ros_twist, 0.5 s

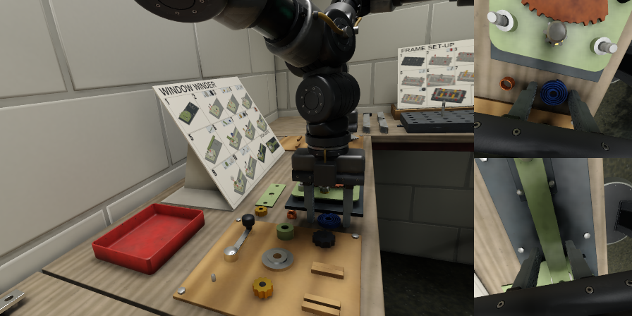R 436 -83 905, 0 -1 -100, -98 -20 0, 39. L 375 131 872, 0 0 -100, -98 -21 0, 49. Base. Camera 236 549 1126, 59 -75 -29, -80 -59 -11

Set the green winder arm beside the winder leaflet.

right_twist: {linear: {x: 0.001, y: 0.000, z: 0.028}, angular: {x: 0.00, y: 0.00, z: 0.00}}
right_gripper: {position: 0.000}
left_twist: {linear: {x: 0.000, y: 0.000, z: 0.000}, angular: {x: 0.00, y: 0.00, z: 0.00}}
left_gripper: {position: 0.049}
cmd_vel: {linear: {x: 0.000, y: 0.000}, angular: {z: 0.000}}
